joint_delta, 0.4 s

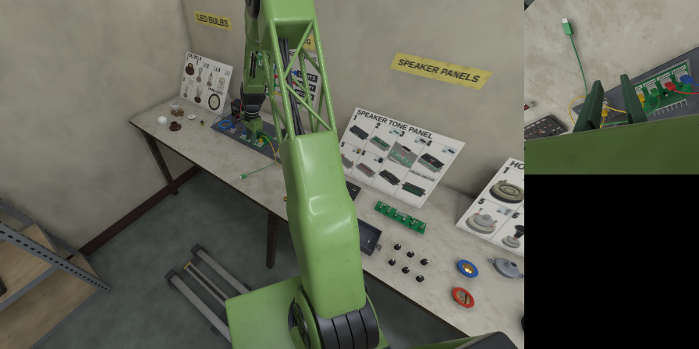R joints 3 42 107 8 33 60, 822 -19 119, -3 8 -100, 94 34 0, 29. Torso joints 665. Base. Camera 15 171 785, 65 -20 -74, -29 -96 0

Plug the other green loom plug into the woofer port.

R544503537735562317500 B500500500
